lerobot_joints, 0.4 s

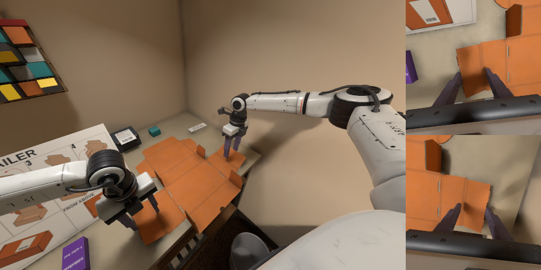R joints 96 54 -111 79 99 -74 7, 516 -374 868, -1 4 -100, 28 -96 -4, 65. L joints 88 25 -100 108 -96 78 -80, 393 51 868, 1 -3 -100, 28 -96 4, 65. Torso joints 369. Base. Camera 147 -38 1350, 71 -34 -62, -44 -90 0
{"right_j1.pos": 95.8, "right_j2.pos": 54.1, "right_j3.pos": -111.4, "right_j4.pos": 79.2, "right_j5.pos": 99.0, "right_j6.pos": -74.2, "right_j7.pos": 6.9, "right_grip.pos": 51, "left_j1.pos": 87.7, "left_j2.pos": 24.6, "left_j3.pos": -99.9, "left_j4.pos": 108.0, "left_j5.pos": -95.8, "left_j6.pos": 78.3, "left_j7.pos": -79.6, "left_grip.pos": 51, "t1.pos": 368.6, "forward.pos": 0.0, "left.pos": 0.0, "turn_left.pos": 0.0}

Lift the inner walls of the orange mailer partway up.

{"right_j1.pos": 91.5, "right_j2.pos": 53.3, "right_j3.pos": -110.9, "right_j4.pos": 74.8, "right_j5.pos": 99.5, "right_j6.pos": -71.2, "right_j7.pos": 3.2, "right_grip.pos": 50, "left_j1.pos": 84.8, "left_j2.pos": 26.9, "left_j3.pos": -102.1, "left_j4.pos": 109.0, "left_j5.pos": -99.8, "left_j6.pos": 75.1, "left_j7.pos": -80.0, "left_grip.pos": 50, "t1.pos": 368.6, "forward.pos": -0.1, "left.pos": 0.0, "turn_left.pos": 0.0}
